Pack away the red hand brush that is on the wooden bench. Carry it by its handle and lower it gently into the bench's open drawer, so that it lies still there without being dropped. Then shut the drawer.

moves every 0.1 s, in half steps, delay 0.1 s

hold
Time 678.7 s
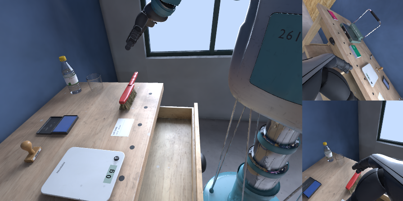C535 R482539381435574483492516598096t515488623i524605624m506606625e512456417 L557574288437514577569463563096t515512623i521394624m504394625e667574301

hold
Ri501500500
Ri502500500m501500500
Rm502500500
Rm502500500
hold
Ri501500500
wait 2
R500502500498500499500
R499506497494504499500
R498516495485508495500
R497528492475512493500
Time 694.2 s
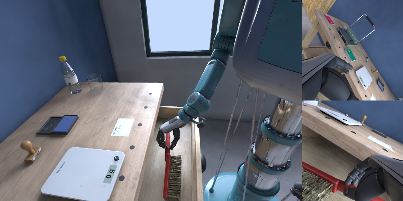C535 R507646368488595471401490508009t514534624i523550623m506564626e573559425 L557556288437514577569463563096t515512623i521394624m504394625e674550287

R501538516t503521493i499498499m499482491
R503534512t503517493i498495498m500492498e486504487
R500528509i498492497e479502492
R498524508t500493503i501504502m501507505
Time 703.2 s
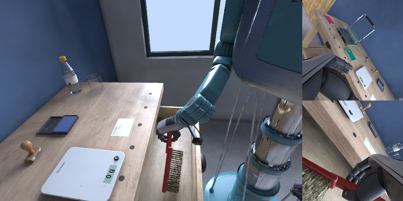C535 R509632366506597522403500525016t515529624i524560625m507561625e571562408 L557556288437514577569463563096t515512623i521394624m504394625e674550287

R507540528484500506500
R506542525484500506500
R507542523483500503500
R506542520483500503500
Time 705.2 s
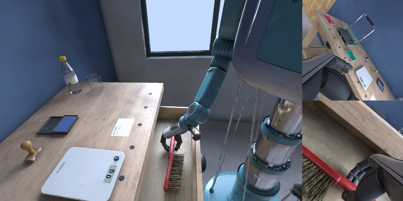C535 R511658376498600491403500525022t515526624i524563625m507564626e571561416 L557556288437514577569463563096t515512623i521394624m504394625e674550287

hold
Rt500497500i500506500
hold
hold
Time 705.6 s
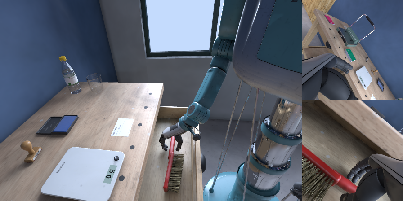C535 R511658376498600491403500525037t515520624i524571625m507572626e571561416 L557556288437514577569463563096t515512623i521394624m504394625e674550287

hold
hold
R500488500t500498500i500504500m500503499
R503476499
R506454501i500503500
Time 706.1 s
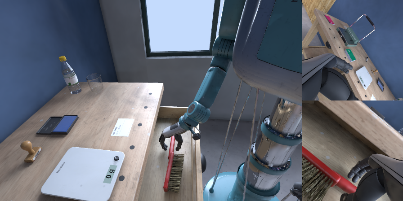C535 R511656376498600491403500525040t515519624i524575625m507574625e572561417 L557556288437514577569463563096t515512623i521394624m504394625e674550287

R509436500
R510420498
R512414499t501497500i500502500m499503500
R518412504499494502500t501491500i500508500m499508500
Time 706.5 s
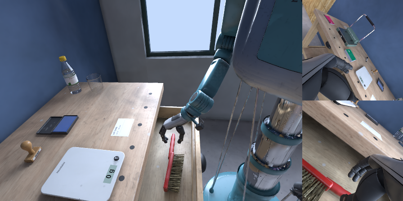C535 R513640375498600491403500525043t515518624i524576625m507576625e578559426 L557556288437513577569463563096t515512623i521394624m504394625e674550287

R525418507500488504500t500486500i500513500m500513500
R534442518499478506500t500483500i500517500m500516500
R539470525498470510500t500482500i500517500m500518500
R545488527497464512500t500485499i500512500m500515500
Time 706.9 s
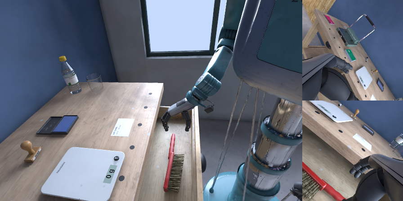C535 R520627379495599489401496511079t515500625i524594626m506594625e583553439 L557556288437513577569463563096t515512623i521394624m504394625e674550287

R544494529498464510500
R542494528498464510500i500504500
R542496528497466512500t500498500
R542496528497466512500
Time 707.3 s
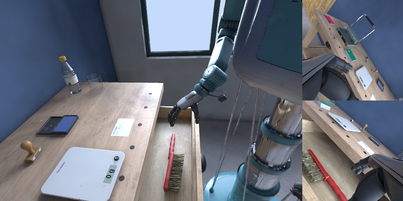C535 R528626385490598485402487485096t515491624i524603625m506603625e585544452 L557556288437514577569463563096t515512623i521394624m504394625e674550287

R544496529498466510500
R542496528498464510500
R541496530497464512500
R541496530497466512500
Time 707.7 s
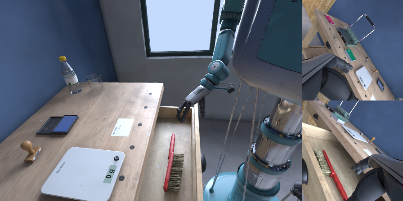C535 R537625391486597480410479461096t515490624i524603625m506603625e589536460 L557556288437514577569463563096t515512623i521394624m504394625e674550287

R544496529498466510500
R544498529498466508500
R541498530498464510500
R539496529497464512500
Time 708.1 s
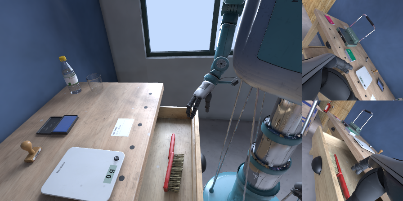C535 R546624397485596476425473440096t515490624i524603625m506603625e585529466 L558556288437513577569463563096t515512623i521394624m504394625e674550287

R540494528497466512500
R542494528498466510500
R542496528498464510500
R539500529498464510500
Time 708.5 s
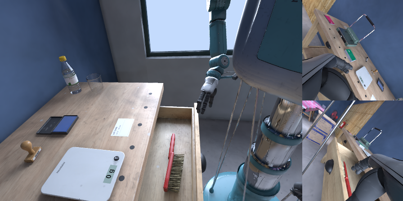C535 R555623403484594470445466424096t515490624i524603625m506603625e572524471 L558556288437513577569463563096t515512623i521394624m504394625e674550287

R538510527498468510500
R530538521497476507500
R520570514498484504500
R508588506
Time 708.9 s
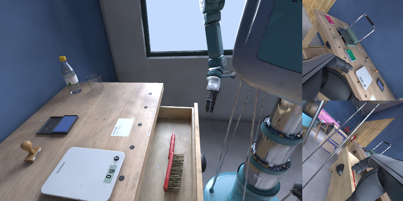C535 R562630407485592465462462416096t515490624i524603625m506603625e568529468 L558556288437514577569463563096t515512623i521394624m504394625e674550287

R502590501
R498584499
R500576500
R500556500
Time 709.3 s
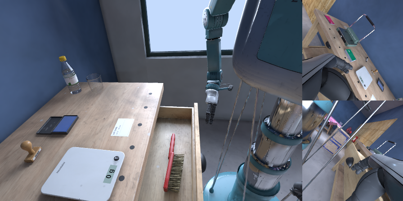C535 R562648407485592464463461416096t515490624i524603625m506603625e570544455 L557556288437514577569463563096t515512623i521394624m504394625e674550287

R500534500503498499500
R499516502
hold
hold
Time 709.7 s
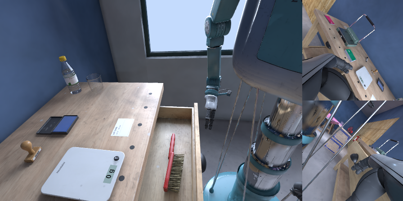C535 R562653407486593465463462415096t515490624i524603625m506603625e571548450 L557556288437514577569463563096t515512623i521394624m504394625e674550287

hold
R489500504500502500500
R478502505500506500500
R464502505502508501500
R457502506503510499500
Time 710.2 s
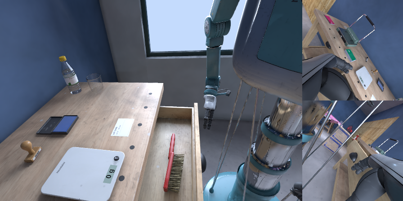C535 R559653408485593466461462416096t515490624i524603625m506603625e570548450 L557556288437514577569463563096t515512623i521394624m504394625e674550287

R453504507501518498500
R450508503501524498500
R439512502501530498500
R433516502502534496500m497501501
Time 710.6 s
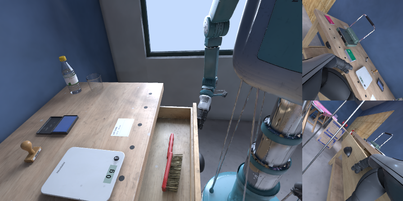C535 R550654409481593468451463421096t515490624i524603625m510603625e569548449 L558556288437513577569463563096t515512623i521394624m504394625e674550287

R435516503502534496500m496501501
R437514503502534496500
R437514503502534496500m495500500
R437514503502534496500
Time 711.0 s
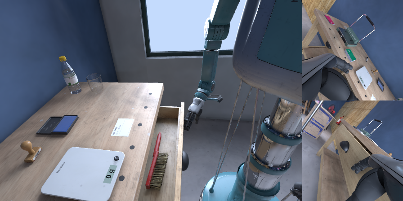C535 R537656409476593473434464434096t515490624i524603625m510603626e569551445 L558556288437513577569463563096t515512623i521394624m504394625e674550287

R436514501502534496500m494501500
R436516501500536496500m494501500
R436516499500536496500
R436516499502534496500
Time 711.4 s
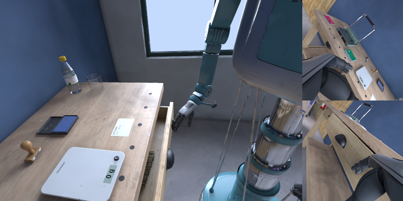C535 R525659409473594479420466451096t515490624i524603625m506602626e568554439 L558556288437514577569463563096t515512623i521394624m504394625e674550287

R436514499502534496500m497502499
R438514500500534496500
R445514499500530496500m498504499
R452512499499524497500
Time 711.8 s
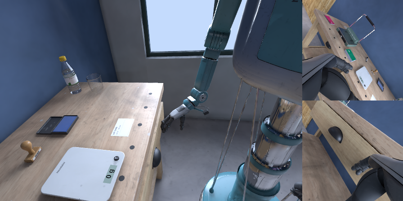C535 R513662409471595486410468471096t515490624i524603625m504601625e566557432 L558556288437514577569463563096t515512623i521394624m504394625e674550287

R460508501501516498500m499504500
R465504504m500504500
R471502504501504498500
R473502505m500503499
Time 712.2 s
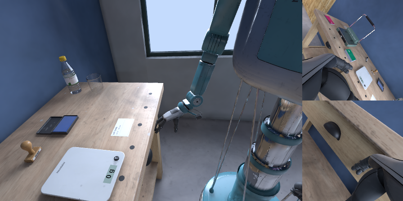C535 R506663409470595489408468479096t515490624i524603625m505603626e562558428 L558556288437513577569463563096t515512623i521394624m504394625e674550287

R476502504m500503499
R479502503m500503499
Rm501502500
Rm501498500
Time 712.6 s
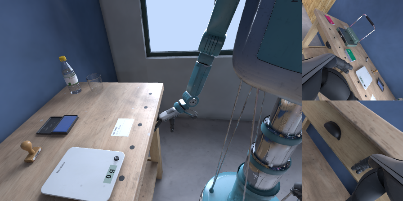C535 R501663410470595489407469480096t515490624i524603625m505606625e559558426 L557556288437514577569463563096t515512623i521394624m504394625e674550287

hold
hold
R510498498
R524496496t500498499i500502499m501502500
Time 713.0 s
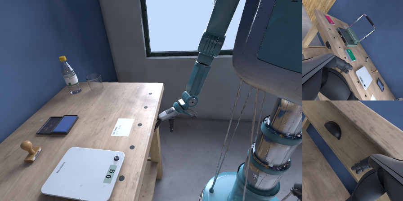C535 R502663410471595489407469480096t515490624i524603625m506604625e560558426 L557556288437514577569463563096t515512623i521394624m504394625e674550287

R543494494t500497499i500503499
R563490488e552492535
R585486484
R596484483
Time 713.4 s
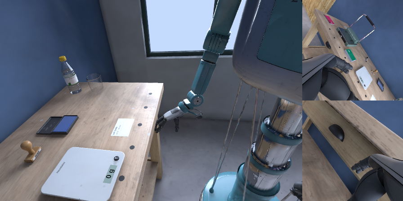C535 R512662408471595489407469480096t515488623i524605625m507606625e570557433 L557556288437514577569463563096t515512623i521394624m504394625e674550287

R589486484
R573488486
R552492489
R531494495
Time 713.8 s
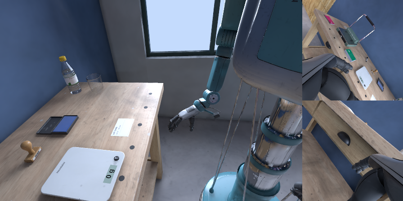C535 R529659405471595489407469480096t515487623i524606624m507606625e582554436 L558556288437514577569463563096t515512623i521394624m504394625e674550287

R514498498
hold
hold
R500500500
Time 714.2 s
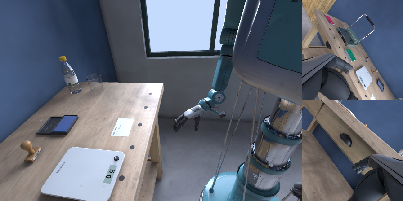C535 R532658404471595489407469480096t515487623i524606624m507606625e584554436 L557556288437514577569463563096t515512623i521394624m504394625e674550287

hold
hold
hold
hold
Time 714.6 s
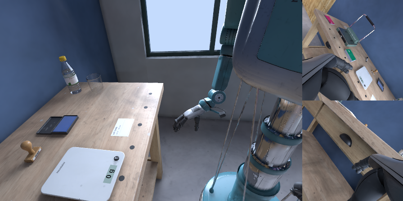C535 R532658404471595489407469480096t515487623i524606624m507606625e584554436 L557556288437514577569463563096t515512623i521394624m504394625e674550287

hold
hold
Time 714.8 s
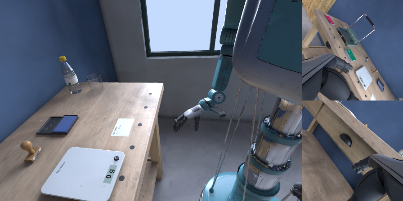C535 R532658404471595489407469480096t515487623i524606624m507606625e584554436 L557556288437514577569463563096t515512623i521394624m504394625e674550287

hold
hold
hold
hold
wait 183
done
